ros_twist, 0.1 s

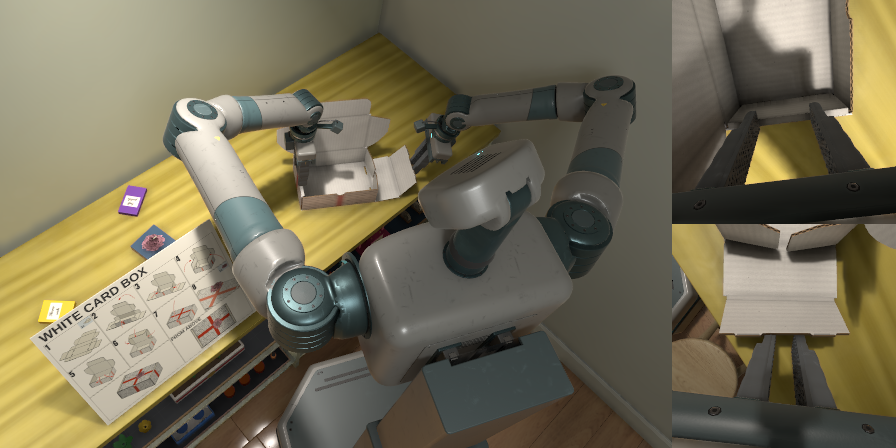R 583 -259 59, 12 22 -97, 97 -25 7, 19. L 627 70 82, 0 1 -100, -99 11 0, 58. Base. Camera -229 350 1367, 45 -22 -86, -30 -95 8

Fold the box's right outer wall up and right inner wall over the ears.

right_twist: {linear: {x: 0.048, y: 0.110, z: 0.083}, angular: {x: 0.35, y: 0.33, z: -0.56}}
right_gripper: {position: 0.038}
left_twist: {linear: {x: 0.000, y: 0.000, z: 0.000}, angular: {x: 0.00, y: 0.00, z: 0.00}}
left_gripper: {position: 0.058}
cmd_vel: {linear: {x: 0.000, y: 0.000}, angular: {z: 0.00}}
